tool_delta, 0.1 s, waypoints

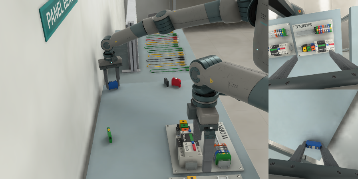R -176 806 1579, 0 100 0, -96 0 -29, 55. L 162 587 694, 0 100 0, 0 0 -100, 128. Base. Camera 834, -3 47 88, 100 6 0

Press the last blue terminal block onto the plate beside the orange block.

R526489465500500500490 L500501500500500500500 B500500500
